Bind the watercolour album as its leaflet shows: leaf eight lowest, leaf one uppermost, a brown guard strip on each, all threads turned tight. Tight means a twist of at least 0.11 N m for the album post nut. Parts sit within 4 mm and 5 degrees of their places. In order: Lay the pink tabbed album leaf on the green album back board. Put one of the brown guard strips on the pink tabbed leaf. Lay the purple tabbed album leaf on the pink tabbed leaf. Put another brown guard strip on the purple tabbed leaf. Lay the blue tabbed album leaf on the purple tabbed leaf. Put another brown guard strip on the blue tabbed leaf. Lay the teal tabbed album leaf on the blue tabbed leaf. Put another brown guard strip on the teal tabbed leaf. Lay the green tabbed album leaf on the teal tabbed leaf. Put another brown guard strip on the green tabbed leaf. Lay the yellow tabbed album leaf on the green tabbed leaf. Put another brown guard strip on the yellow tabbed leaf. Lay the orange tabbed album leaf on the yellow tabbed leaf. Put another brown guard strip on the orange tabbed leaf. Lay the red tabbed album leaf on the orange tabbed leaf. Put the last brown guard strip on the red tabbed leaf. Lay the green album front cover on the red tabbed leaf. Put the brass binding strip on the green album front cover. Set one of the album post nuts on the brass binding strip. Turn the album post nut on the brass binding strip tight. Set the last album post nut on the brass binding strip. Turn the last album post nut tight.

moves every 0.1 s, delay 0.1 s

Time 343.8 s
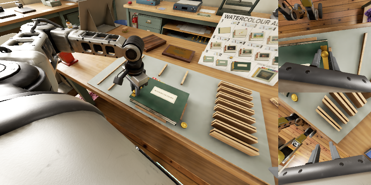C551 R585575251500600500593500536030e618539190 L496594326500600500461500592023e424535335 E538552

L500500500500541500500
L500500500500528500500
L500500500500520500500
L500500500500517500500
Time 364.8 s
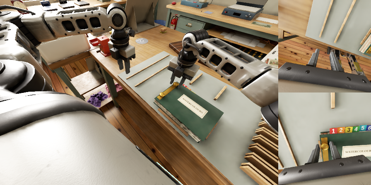C551 R547592336499600501587501450033e572538268 L482579348500600500574500433035e413528328 E538552

R500500500500449500500
R500500500500449500500
R500500500501449499500
R500500500501449500500
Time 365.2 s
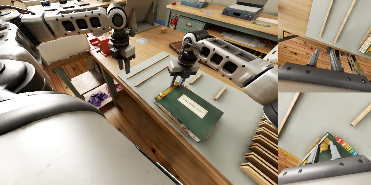C551 R546592336500600500597500526033e572537268 L482579348500600500574500433035e413528328 E538552

R500500500500448500500
R500500500500448499500
R500500500500449500500
R500500500500449500500
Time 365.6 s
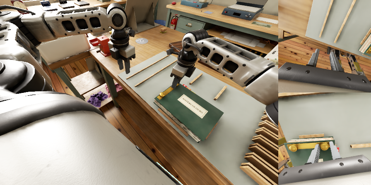C551 R547592336499600500550500587033e572535268 L482579348500600500574500433035e413528328 E538552

R500500500501449500500
R500500500501448500500
R500500500500448499500
R500500500500449499500e499501500
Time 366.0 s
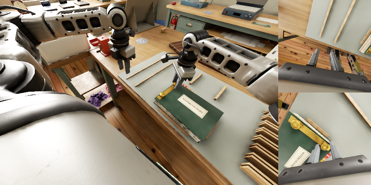C551 R546592336500600501464499593033e573535268 L482579348500600500574500433035e413528328 E538552

R500500500500449500500
R500500500500449500500
R500500500500449500500
R500500500500448499500
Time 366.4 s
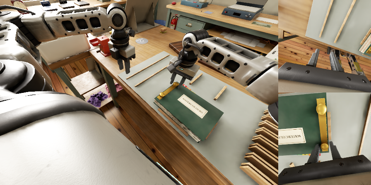C551 R546592336499600500414499550033e573535268 L482579348500600500574500433035e413528328 E538552

R500500500500448499500
R500500500500462500500
R500500500500484500500
hold
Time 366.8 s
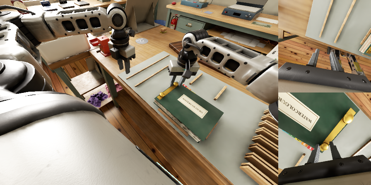C551 R547593336500600500400500498033e572534268 L482579348500600500574500433035e413528328 E538552

R500500500500500500500
hold
R500500500500500500487
hold
hold
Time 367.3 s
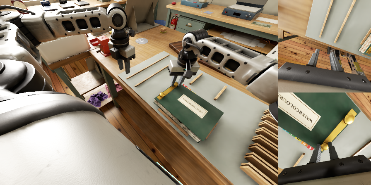C551 R547593336500600500400500498023e572534268 L482579348500600500574500433035e413528328 E538552

hold
hold
R500500500500505500496
R500500500500513500500
R500501500500526500500
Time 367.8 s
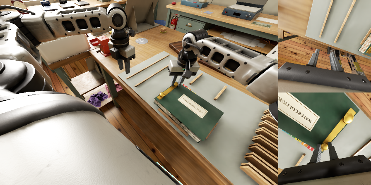C551 R547593336500600500401500513023e572534268 L482579348500600500574500433035e413528328 E538552

R500501500500540500500
R500501500500548501500
R500501500500551501500
R500500500500552500500
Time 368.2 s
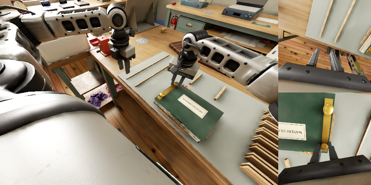C551 R546593336500600500435500576023e573534268 L482579348500600500574500433035e413528328 E538552

R500500500500552500500
R500500500500551501500e500505500
R500500500500551501500
R500500500500552501500
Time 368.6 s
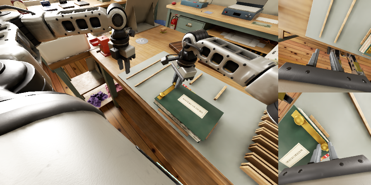C551 R546593336500600500497500600023e572536268 L482579348500600500574500433035e413528328 E538552

R500500500500552500500
R500500500500551500500
R500500500500551501500
R500500500500551501500
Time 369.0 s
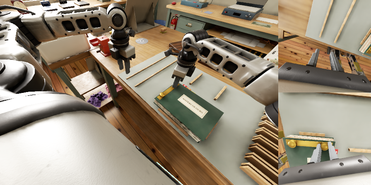C551 R546593336500600500569500573023e572536268 L482579348500600500574500433035e413528328 E538552

R500500500500552500500
R500500500499552500500
R500500500499551501500
R500500500500551501500
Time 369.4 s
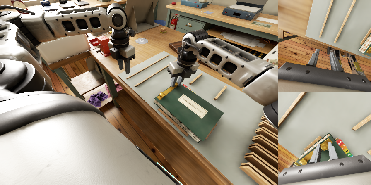C551 R547593336500600500600500493023e572537268 L482579348500600500574500433035e413528328 E538552

R500500500500552501500e500506499
R500500500500552501500
R500500500500551500500
R500500500500551501500
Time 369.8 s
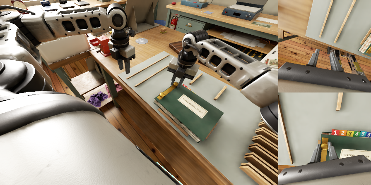C551 R547593336500600500566500424023e572539268 L482579348500600500574500433035e413528328 E538552

R500500500500552501500
R500500500499552500500
R500500500500551501500
R500500500500551501500
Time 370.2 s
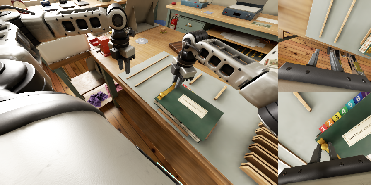C551 R547593336499600501493501400023e572540268 L482579348500600500574500433035e413528328 E538552

R500500500499552500500
R500500500499552500500
R500500500500551501500
R500500500500538501500
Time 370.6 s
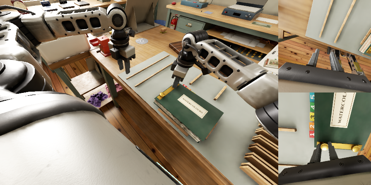C551 R546593336500600501426500432023e571541268 L482579348500600500574500433035e413528328 E538552

R500500500500517500500
hold
hold
R500500500500500500510
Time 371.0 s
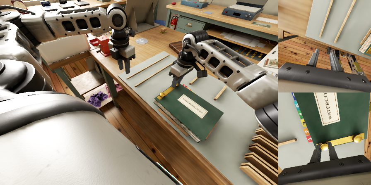C551 R546593336500600501421500439023e571541268 L482579348500600500574500433035e413528328 E538552

hold
hold
hold
R500500500500498500500
R500500500500491500500
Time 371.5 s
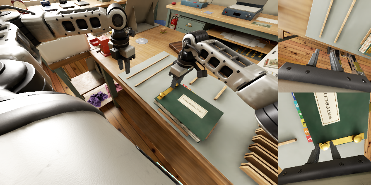C551 R546593336500600501423500436033e571541268 L482579348500600500574500433035e413528328 E538552

R500500500500481500500
R500500500500467500500
R500500500500455500500
R500500500500450500500
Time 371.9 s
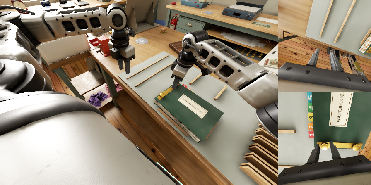C551 R546593336499600500468500405033e572540268 L482579348500600500574500433035e413528328 E538552

R500499500500448499500
R500500500501448499500
R500500500501448500500
R501500500500449500500e500501500
